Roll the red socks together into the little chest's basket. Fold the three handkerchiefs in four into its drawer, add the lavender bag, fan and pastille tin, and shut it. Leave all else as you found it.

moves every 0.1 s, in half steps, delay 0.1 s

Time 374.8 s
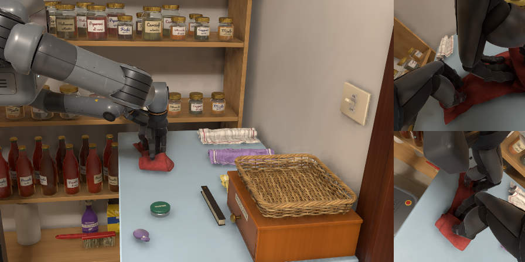C521 R469648572501590455498545590022t517527624i525566625m506565625r486565621e466565488 L466652603502600501410502456014t517469623i525439624m506437624r487443621e353603598

R499500506524500500500t500496500i501505500m500506500r499507500
R499500506524500500500t500499500i500502500m500503500r500503500
R499502506522500501500t500495500i501506500m500506500r499506500
R501504507517498501500t500498500i500502500m500502500r500501500
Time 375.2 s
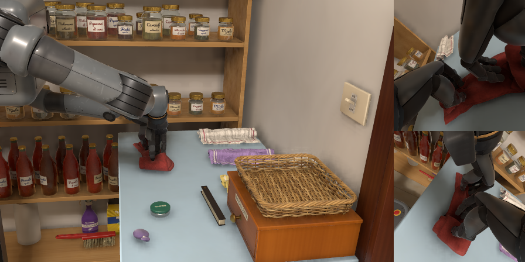C521 R469648574501596472499528596030t516524624i526570625m506570625r485571621e467568479 L466652603502600501410502456014t517469623i525439624m506437624r487443621e353603598

R500504509517498501500t500495500i501505500m500505500r500505500
R500502509517500501500t500498500i500502500m500502500r500502500
R499504508517500501500t500494500i500505500m500505500r500505500
R501504507515500500500t501497500i500502500m500502500r500502500
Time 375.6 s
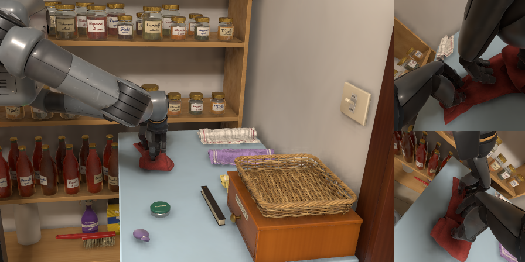C521 R469649576500599484498516599039t516519624i526574625m506575625r485575621e466571475 L466652603502600501410502456014t517469623i525439624m506437624r487443621e353603598

R499504506511500500500t501493500i500505500m500505500r500505500
R499502506507500499500
R498502504504500500500t500495500
hold
